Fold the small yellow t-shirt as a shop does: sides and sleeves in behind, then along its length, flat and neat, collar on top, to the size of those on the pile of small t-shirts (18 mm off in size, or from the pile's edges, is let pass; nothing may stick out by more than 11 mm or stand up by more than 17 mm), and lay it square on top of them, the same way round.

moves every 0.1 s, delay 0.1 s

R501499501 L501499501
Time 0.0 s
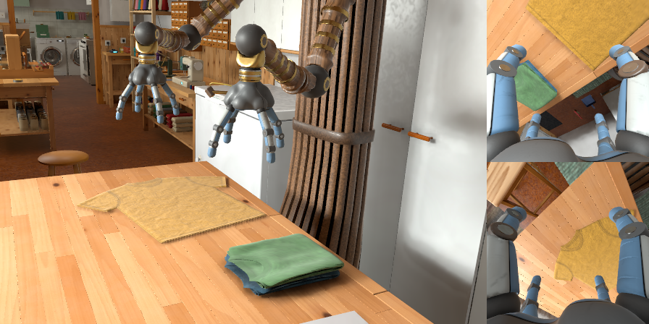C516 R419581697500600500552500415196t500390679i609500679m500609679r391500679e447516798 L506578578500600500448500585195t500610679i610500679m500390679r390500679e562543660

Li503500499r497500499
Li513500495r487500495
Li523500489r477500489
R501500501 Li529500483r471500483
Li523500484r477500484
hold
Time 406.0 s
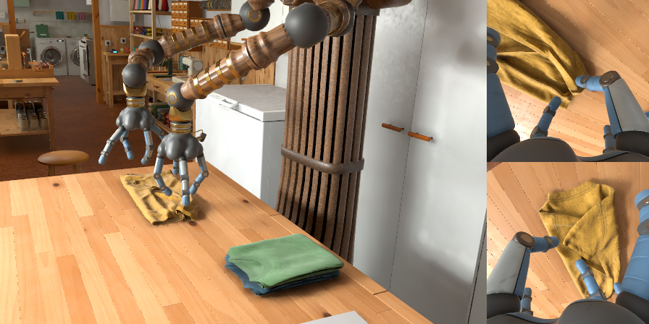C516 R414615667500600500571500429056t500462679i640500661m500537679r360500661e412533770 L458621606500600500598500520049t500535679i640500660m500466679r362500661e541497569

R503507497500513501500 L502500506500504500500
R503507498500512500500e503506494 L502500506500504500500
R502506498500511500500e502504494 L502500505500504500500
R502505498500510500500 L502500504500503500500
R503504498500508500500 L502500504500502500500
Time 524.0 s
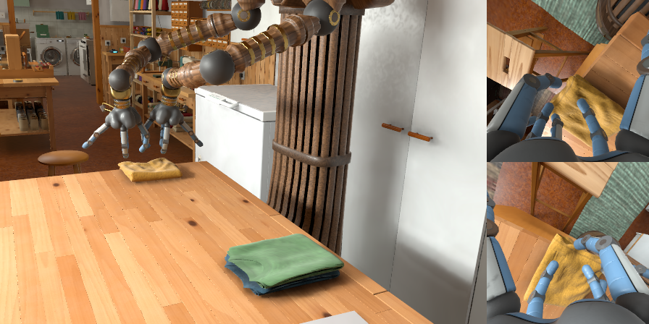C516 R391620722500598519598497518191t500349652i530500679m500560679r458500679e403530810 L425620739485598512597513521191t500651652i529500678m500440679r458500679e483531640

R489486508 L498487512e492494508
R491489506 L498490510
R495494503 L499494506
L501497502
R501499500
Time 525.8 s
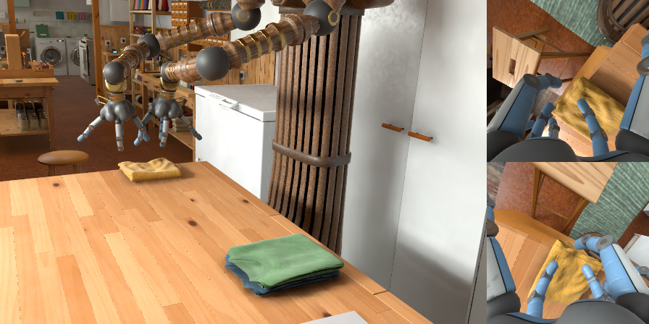C516 R386616724500598520598496518186t500349652i533500678m500555680r452500679e403527812 L424616743485598512597513521191t500651652i529500678m500440679r458500679e480529643

Ri507500499m500491500r493500500
Ri507500500m500490499r496500500
Ri508500501m500490499
Ri510500501m500492499
Ri510500501
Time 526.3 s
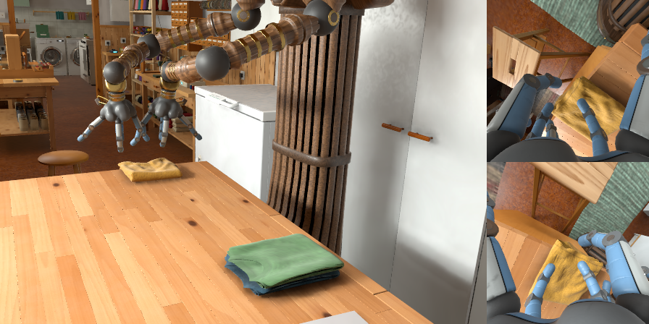C516 R386616724500598520598496518172t500349652i546500678m500541679r446500679e403527812 L424616743485598512597513521191t500651652i529500678m500440679r458500679e480529643

Ri509500500
Ri510500500
Ri510500500
hold
Li506500499m500509500r492500500
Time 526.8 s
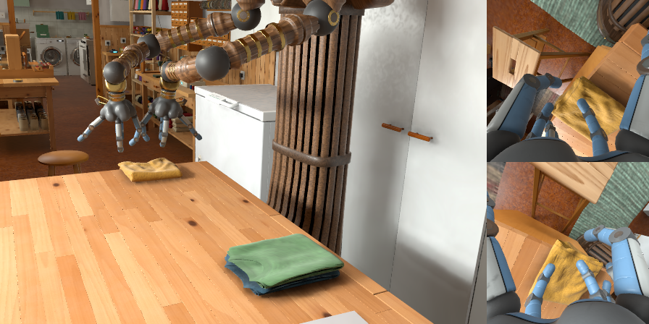C516 R386616724500598520598496518171t500349652i558500679m500540679r446500679e403527812 L424616743485598512597513521191t500651652i529500678m500440679r458500679e480529643

Lm500508501
Li506500499m500508501r492500500
Li508500500m500508500r493500500
Li508500501m500509500
Li509500501m500510499
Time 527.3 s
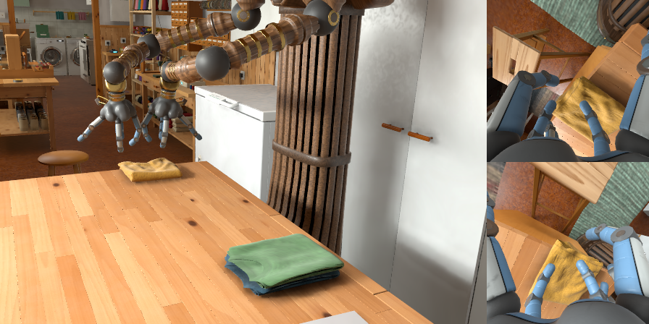C516 R386616724500598520598496518171t500349652i560500679m500540679r446500679e403527812 L424616743485598512597513521178t500651652i540500678m500454680r446500679e480529643

Li510500501m500508499
Li509500501
Li510500501
Li510500500
Li509500500
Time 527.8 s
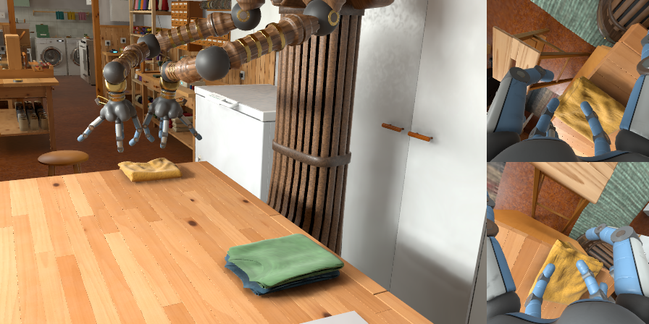C516 R386616724500598520598496518171t500349652i560500679m500540679r446500679e403527812 L424616743485598512597513521171t500651652i553500679m500460679r446500679e480529643

Li507500500
hold
hold
hold
L502499499
hold
